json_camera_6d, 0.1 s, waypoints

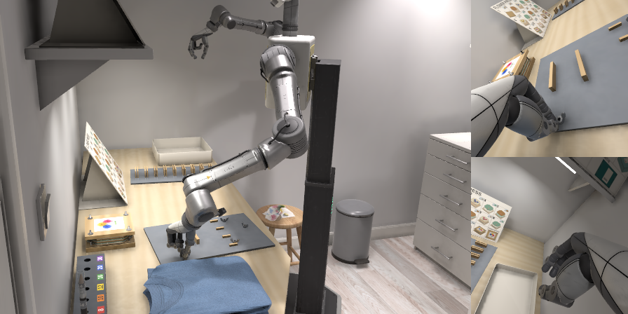R -186 -513 2359, -2 95 31, -100 -4 5, 22, tips 15 32 134, 26 70 136, 7 70 135, -11 43 71. L -167 311 1486, -2 95 30, 71 23 -67, 0, tips 17 -44 134, 18 -58 135, 7 -47 78, -11 -43 70. Base. Camera 772, 2 -95 -30
{"right": {"position": [-0.186, -0.513, 2.359], "rotation": [-0.062, 0.305, -0.950, -0.998, -0.040, 0.052], "gripper": 0.022, "thumb": [0.015, 0.032, 0.134], "index": [0.026, 0.070, 0.136], "middle": [0.007, 0.070, 0.135], "ring": [-0.011, 0.043, 0.071]}, "left": {"position": [-0.167, 0.311, 1.486], "rotation": [0.708, -0.197, 0.679, 0.706, 0.228, -0.670], "gripper": 0.000, "thumb": [0.017, -0.044, 0.134], "index": [0.018, -0.058, 0.135], "middle": [0.007, -0.047, 0.078], "ring": [-0.011, -0.043, 0.070]}, "base": [0.000, 0.000, 0.000]}

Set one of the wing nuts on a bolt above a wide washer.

{"right": {"position": [-0.186, -0.513, 2.359], "rotation": [-0.074, 0.298, -0.952, -0.997, -0.043, 0.064], "gripper": 0.022, "thumb": [0.016, 0.030, 0.134], "index": [0.026, 0.070, 0.136], "middle": [0.007, 0.070, 0.135], "ring": [-0.011, 0.043, 0.072]}, "left": {"position": [-0.167, 0.306, 1.484], "rotation": [0.708, -0.197, 0.679, 0.706, 0.229, -0.670], "gripper": 0.000, "thumb": [0.018, -0.057, 0.129], "index": [0.019, -0.046, 0.130], "middle": [0.007, -0.047, 0.074], "ring": [-0.011, -0.043, 0.066]}, "base": [0.000, 0.000, 0.001]}
